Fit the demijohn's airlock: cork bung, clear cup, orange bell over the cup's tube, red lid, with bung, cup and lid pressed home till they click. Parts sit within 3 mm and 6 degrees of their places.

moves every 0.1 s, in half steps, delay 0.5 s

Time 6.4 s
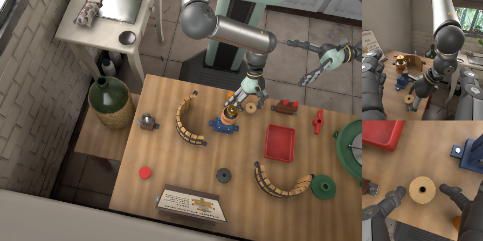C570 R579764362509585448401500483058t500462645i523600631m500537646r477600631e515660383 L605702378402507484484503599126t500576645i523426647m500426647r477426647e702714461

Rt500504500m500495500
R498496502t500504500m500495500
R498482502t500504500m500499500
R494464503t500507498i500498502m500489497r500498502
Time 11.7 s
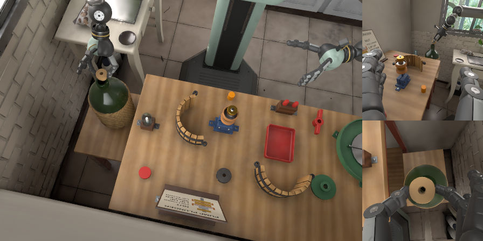C570 R429738382487585449403499523036t500472644i523580644m500526646r477580644e430674492 L604702378402508484484503599126t500576645i523426647m500426647r477426647e702714461

R502510502
R502512504
R500512504
R500512502
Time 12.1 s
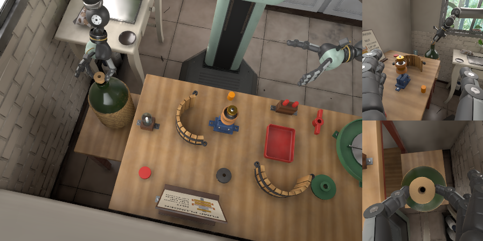C570 R427741381487585449403499523036t500472644i523580644m500526646r477580644e430674491 L604702378402508484484503599126t500576645i523426647m500426647r477426647e702714461

R502512502
R502506502
hold
hold
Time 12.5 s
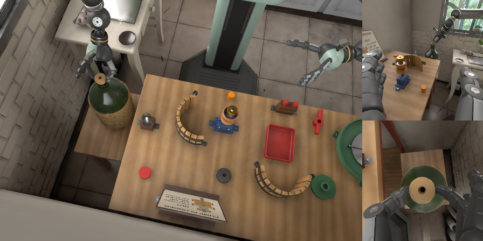C570 R428743381487585449403499523036t500472644i523580644m500526646r477580644e430674491 L604702378402508484484503599126t500576645i523426647m500426647r477426647e702714461

Rt500511497i500499500m500484495r500499500
R500498502t500499500i500501500m500499500r500501500
Ri500501500m500501500r500501500
hold
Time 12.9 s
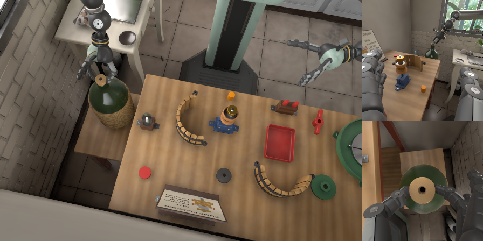C570 R428745381487585449403499523036t500472644i523580644m500526646r477580644e430674491 L604702378402508484484503599126t500576645i523426647m500426647r477426647e702714461

Rt500499500i500499500r500499500
Rm500501500
Rt500495500i500501499m500505500r500501499
Rt500492500i500512493m500508500r500512493
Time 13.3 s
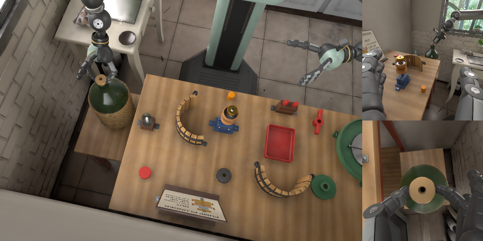C570 R427745381487585449403499523040t500470644i523581644m500527646r477581644e430674491 L604702378402508484484503599126t500576645i523426647m500426647r477426647e702714461

R502488502i500514492m500506500r500514492
R502476502498500500500t500497500i500513491r500513491
R502472500496500498500i500512491r500512491
R502474500496500498500i500509493r500509493
R502482500i500507495r500507495
hold
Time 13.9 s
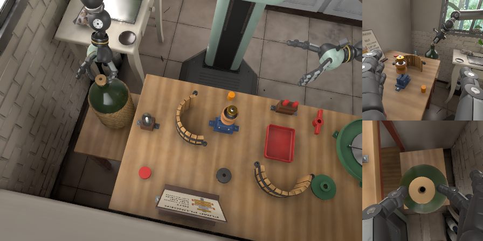C570 R427745382487585449403499523051t500465644i523586641m500533646r477586641e430674491 L604702378402508484484503599126t500576645i523426647m500426647r477426647e702714461

R500498502i500501499r500501499
Ri500501499r500501499
Rt500509501m500492501
Rt500510502m500495502
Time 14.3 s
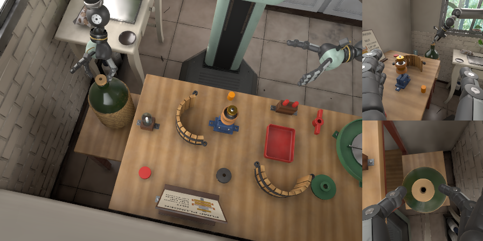C570 R428740381487584447403500523054t500463644i523602630m500535646r477602630e431674493 L604702378402508484484503599126t500576645i523426647m500426647r477426647e702714461

Rt500510502m500495502
Rt500511501m500494501
Rt500513499m500492500
Rt500514499m500492500
Rt500510499m500492500
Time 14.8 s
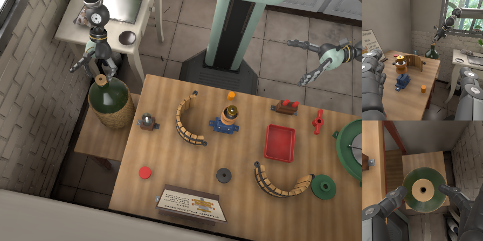C570 R428740381488584447403500523048t500466645i523601631m500532647r477601631e431674493 L604702378402508484484503599126t500576645i523426647m500426647r477426647e702714461

Rm500492499
Rm500491499
Rm500492499
Rm500495499
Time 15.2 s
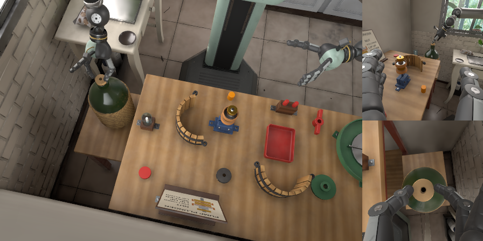C570 R428740381487584447403500523028t500479646i523601631m500524648r477601631e431674493 L604702378402508484484503599126t500576645i523426647m500426647r477426647e702714461

hold
hold
R502504502
R502510502
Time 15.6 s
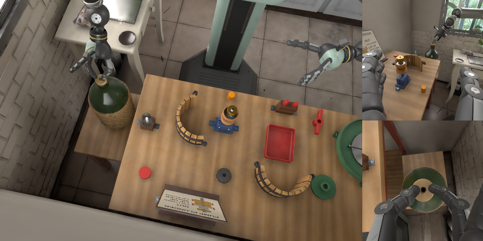C570 R428740381487584447403500523011t500487645i523601631m500515647r477601631e431674493 L604702378402508484484503599126t500576645i523426647m500426647r477426647e702714461

R502514502
R502520504
R501526506t500499500
R501534508t500498501
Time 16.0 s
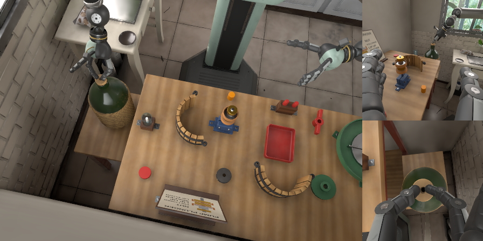C570 R428740381487584447403500523007t500487645i523601631m500512647r477601631e431674493 L604702378402508484484503599126t500576645i523426647m500426647r477426647e702714461

R501538508t500496502m500498501
R501542510t500494503m500497501
R501544510t500492504m500495501
Rt500491505e497490492
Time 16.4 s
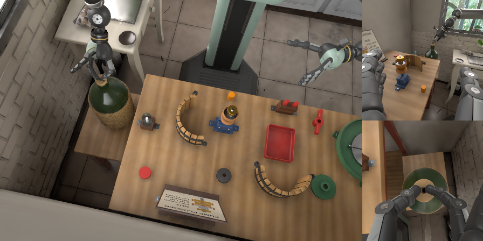C570 R428741381487583446403500523006t500489644i523601631m500512646r477601631e431674493 L605702379402507484484503599126t500576645i523426647m500426647r477426647e702714461

hold
R501546508
hold
hold
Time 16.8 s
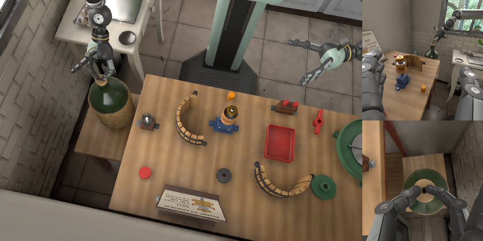C570 R428741381486582444403500524006t500489644i523601631m500512646r477601631e431674494 L605702379402507484484503599126t500576645i523426647m500426647r477426647e702714461

R499530506
R496514504
R498502502t500499500m500500499
R500494502t500500499m500504499
R500492502t500501497m500503499
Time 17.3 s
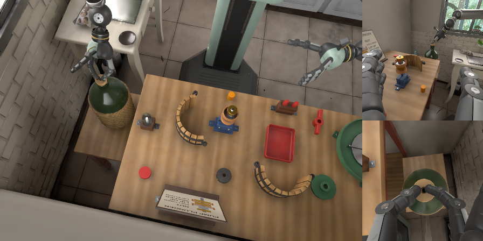C570 R428741381486582444403500524006t500488645i523601631m500512647r477601631e431673494 L605702379402507484484503599126t500576645i523426647m500426647r477426647e702714461

Rt500501498m500501500
R502496502t500499500
Rt500499501
R502496500t500496501i500502498m500503500r500502498
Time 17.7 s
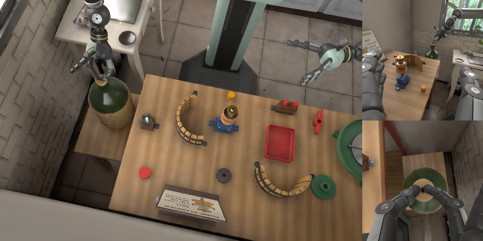C570 R428740381488584447403501523005t500487646i523601631m500509647r477601631e430673493 L604702378402508484484503599126t500576645i523426647m500426647r477426647e702714461

R504486498t500493501m500506500
R510474495t500490501m500510500
R528470479t500489500m500511500
R549474461498498500500t500488500m500512500
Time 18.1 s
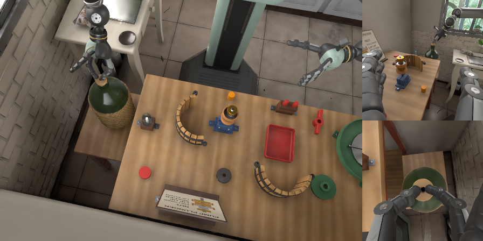C570 R428740381487584447403500523007t500487644i523601631m500512647r477601631e430673493 L605702378402508484484503599126t500576645i523426647m500426647r477426647e702714461

R569478445498496502500t500488500m500512500
R581484436498494502500t500487500m500512500
R584490434498494500500t500487500m500512500
R586496434500494498500
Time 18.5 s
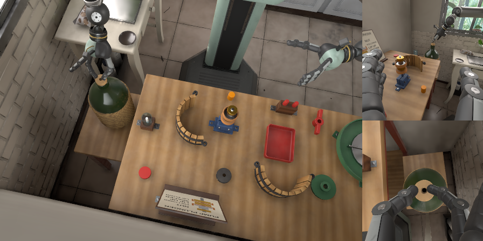C570 R429736380487584447403500524021t500480645i523601631m500518647r477601631e430671490 L604702378402508484484503599126t500576645i523426647m500426647r477426647e702714461

R586502434502494500500e508458385
R586508432502496500500e517456378
R580516434502500500500
R575526441504502500500
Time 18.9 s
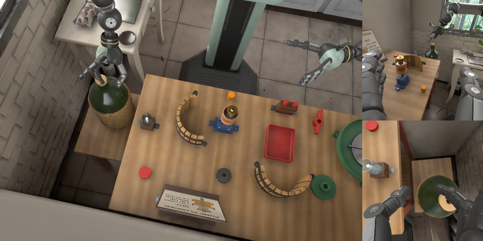C570 R444732367488583446402500520048t500467645i523601631m500532647r477601631e427664473 L604702378402508484484503599126t500576645i523426647m500426647r477426647e702714461

R554528457
R536526473
R515514491
hold
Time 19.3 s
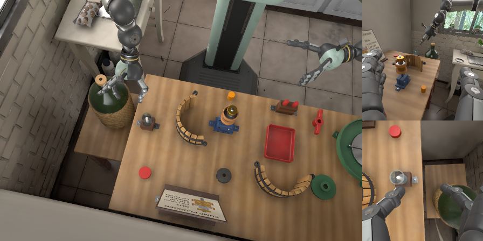C570 R463733352491584447401500517061t500460645i523601631m500539647r477601631e431656447 L604702378402508484484503599126t500576645i523426647m500426647r477426647e702714461

R500498502
hold
R500500502t500502500i500502498m500498500r500502498
R500512504t500501500m500499500
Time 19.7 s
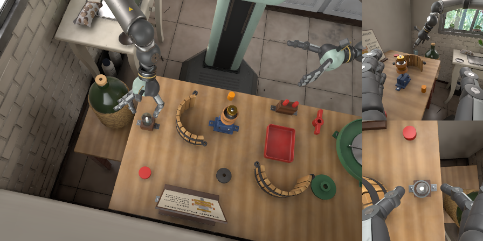C570 R474739343490585448402499518062t500459645i523601631m500539647r477601631e435656434 L605702378402507484484503599126t500576645i523426647m500426647r477426647e702714461

R498526504t500506499i500501499m500490499r500501499
R498536504t500501500i500502498m500499500r500502498
R498540504t500502500m500498500
R500534502t500501500i500504497r500504497
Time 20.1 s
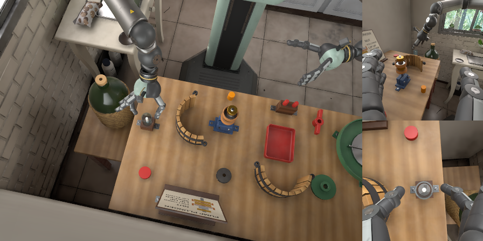C570 R474739343490585448402500518062t500459645i523601631m500539647r477601631e435656434 L605702378402508484484503599126t500576645i523426647m500426647r477426647e702714461

R500522502
R500510502i500502498r500502498
Rt500501500
hold
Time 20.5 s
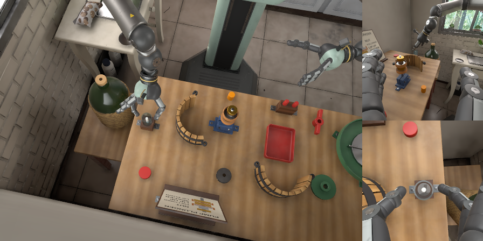C570 R474746343490585448402499518054t500462645i523600632m500534646r477600632e435659434 L605702378402508484484503599126t500576645i523426647m500426647r477426647e702714461

hold
Rt500503500m500497500
R500498502500498498500t500505500m500495500
Rm500495500
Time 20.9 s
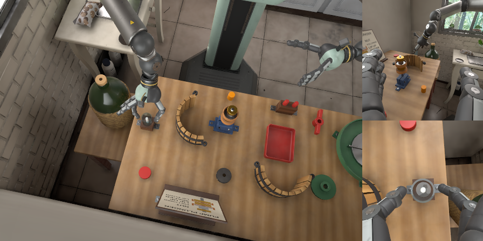C570 R474750343490585448402500518054t500463645i523602629m500534646r477602629e435661433 L605702378402508484484503599126t500576645i523426647m500426647r477426647e702714461

R500498502500502500500t500505500m500495500
Rt500505500m500495500
Rt500505500m500495500
Rt500505500m500495500
R500496502t500505500m500499500
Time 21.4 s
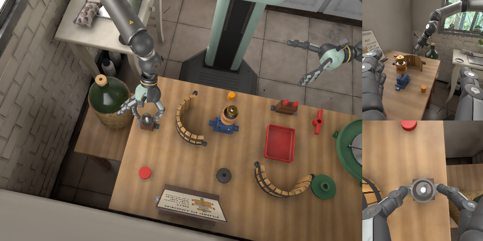C570 R474750344491585448401500517046t500467645i523602629m500531647r477602629e435661434 L605702378402507484484503599126t500576645i523426647m500426647r477426647e702714461

R500484502t500506498i500498501m500490497r500498501
R500470502t500513496i500494505m500479493r500494505
R500458502t500518494i500494505m500470488r500494505e500478504
R500454504t500518494i500494505r500494505e500478504
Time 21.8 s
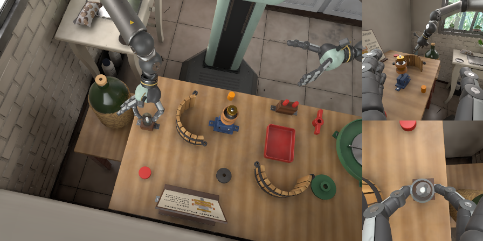C570 R474750343490585448402500518038t500471645i523602629m500526647r477602629e435661433 L605702378402507484484503599126t500576645i523426647m500426647r477426647e702714461

R495456509t500519493i500494505m500471488r500494505e497482512
R487462515i500493505r500493505
R471462535i500493504r500493504
R457458554t500519494i500493504r500493504
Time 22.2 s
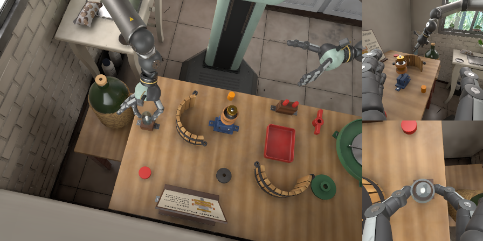C570 R474744344491585448402500518034t500473645i523598633m500525646r477598633e435658434 L605702378402508484484503599126t500576645i523426647m500426647r477426647e702714461

R444460569498498500500i500493504r500493504
R438462574498500500500i500493504r500493504
R439468576i500493504r500493504
R437472578500504500500
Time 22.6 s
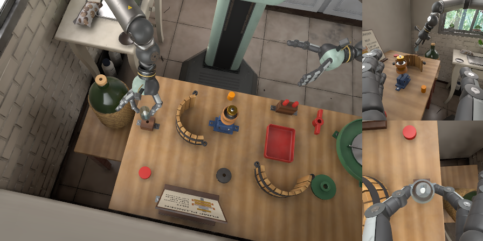C570 R471736347490585448402500518033t500473644i523590639m500524646r477590639e433655441 L605702378402507484484503599126t500576645i523426647m500426647r477426647e702714461

R437476578
R437478580502504500500
R441482578502506500500
R444484571502506500500
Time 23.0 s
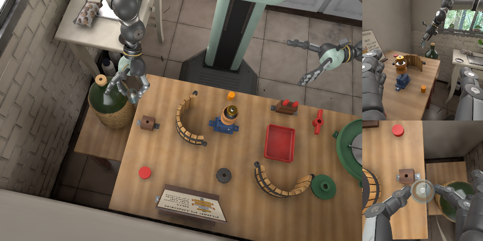C570 R458728363490584447402500518033t500473644i523582643m500524646r477582643e427660464 L604702378402507484484503599126t500576645i523426647m500426647r477426647e702714461

R455488556
R469492539
R484496520
hold
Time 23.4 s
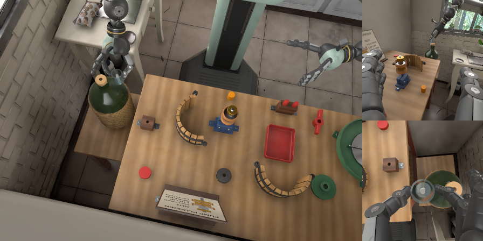C570 R446724378489584447402501521033t500473644i523579645m500524646r477579645e428667481 L604702378402508484484503599126t500576645i523426647m500426647r477426647e702714461

R502498502
hold
R500498500
R489498493500500502500
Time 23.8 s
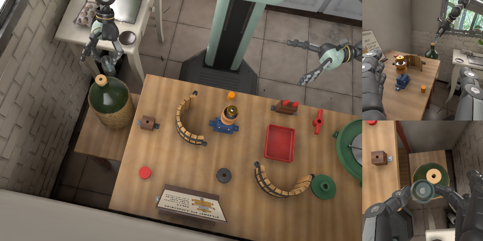C570 R436722389488585448403501523033t500473644i523579645m500524646r477579645e431674496 L604702378402508484484503599126t500576645i523426647m500426647r477426647e702714461

R480498484e495482484
R471500472502500502500
R467504469
R472508474502500502500
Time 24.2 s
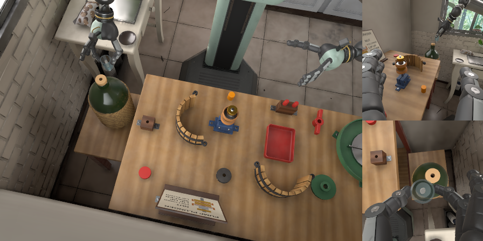C570 R436722389488585448403500523033t500473644i523579645m500524646r477579645e431674495 L604702378402508484484503599126t500576645i523426647m500426647r477426647e702714461

R481512486
R491510495
R500508500
R502508502
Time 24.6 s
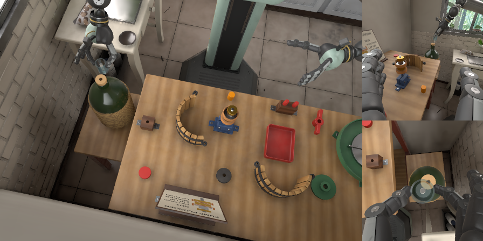C570 R430722383487585450403499523033t500473644i523579645m500524646r477579645e430670491 L604702378402508484484503599126t500576645i523426647m500426647r477426647e702714461

R502508502
R500508502
R500510502
R500512504
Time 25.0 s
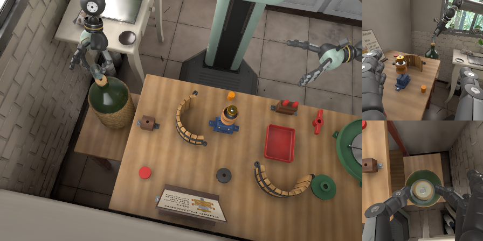C570 R428725381487586450403498523033t500473644i523579645m500524646r477579645e429669489 L604702378402508484484503599126t500576645i523426647m500426647r477426647e702714461

R502512504
R502514502
R502514502
R502514502
